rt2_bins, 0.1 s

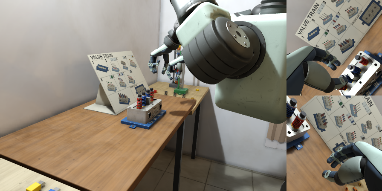R 519 -208 156, 0 0 -100, 87 50 0, 15, tips 12 26 105, 20 53 105, 6 53 105, -9 34 55. L 461 -37 213, 0 0 -100, -95 -30 0, 26, tips 13 -21 104, 20 -59 105, 6 -59 105, -8 -33 55. Base. Camera -137 584 350, 72 -64 -27, -66 -75 3

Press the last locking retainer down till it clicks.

0 128 128 128 128 128 128 207 128 128 128 128 128 128 128 128 128 128 128 128 128 128 128 128 128 128 159 128 128 128 128 128 128 128 128 128 128 128 128 128 128 128
